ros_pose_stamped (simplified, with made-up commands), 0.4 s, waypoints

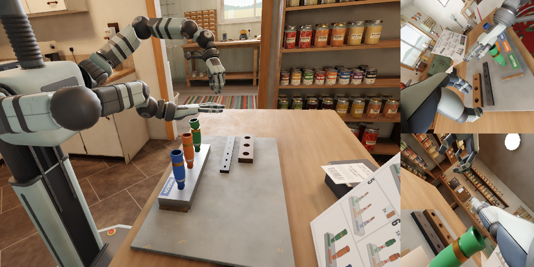R 551 115 138, 53 19 -82, 79 25 57, 25, tips 47 87 63, 22 120 81, 4 129 86, -14 119 86. L 567 275 217, 0 0 -100, -56 83 0, 39, tips 12 -13 104, 20 -65 105, 5 -65 105, -9 -34 55. Base. Camera 714 -567 460, -23 86 -45, 97 22 -8
right_pose: {position: {x: 0.5512, y: 0.1146, z: 0.1376}, orientation: {x: 0.561, y: 0.773, z: 0.244, w: 0.167}}
right_gripper: {position: 0.0248}
right_thumb: {thumb_x: 0.0469, thumb_y: 0.0871, thumb_z: 0.0627}
right_index: {index_x: 0.0221, index_y: 0.1201, index_z: 0.0811}
right_middle: {middle_x: 0.0040, middle_y: 0.1288, middle_z: 0.0859}
right_ring: {ring_x: -0.0142, ring_y: 0.1189, ring_z: 0.0855}
left_pose: {position: {x: 0.5673, y: 0.2753, z: 0.2171}, orientation: {x: -0.294, y: 0.956, z: 0.001, w: 0.000}}
left_gripper: {position: 0.0393}
left_thumb: {thumb_x: 0.0123, thumb_y: -0.0132, thumb_z: 0.1042}
left_index: {index_x: 0.0199, index_y: -0.0648, index_z: 0.1049}
left_middle: {middle_x: 0.0051, middle_y: -0.0653, middle_z: 0.1050}
left_ring: {ring_x: -0.0085, ring_y: -0.0339, ring_z: 0.0554}
base: {forward: 0.0000, left: 0.0000, turn_left: 0.000}

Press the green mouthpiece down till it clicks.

right_pose: {position: {x: 0.5503, y: 0.1278, z: 0.1185}, orientation: {x: 0.561, y: 0.773, z: 0.246, w: 0.167}}
right_gripper: {position: 0.0246}
right_thumb: {thumb_x: 0.0471, thumb_y: 0.0874, thumb_z: 0.0626}
right_middle: {middle_x: 0.0041, middle_y: 0.1288, middle_z: 0.0860}
right_ring: {ring_x: -0.0146, ring_y: 0.1219, ring_z: 0.0815}
left_pose: {position: {x: 0.5663, y: 0.2739, z: 0.2179}, orientation: {x: -0.289, y: 0.957, z: 0.002, w: 0.004}}
left_gripper: {position: 0.0397}
left_thumb: {thumb_x: 0.0119, thumb_y: -0.0128, thumb_z: 0.1042}
left_index: {index_x: 0.0199, index_y: -0.0650, index_z: 0.1049}
left_middle: {middle_x: 0.0052, middle_y: -0.0655, middle_z: 0.1050}
left_ring: {ring_x: -0.0085, ring_y: -0.0343, ring_z: 0.0551}
base: {forward: 0.0007, left: 0.0000, turn_left: 0.000}
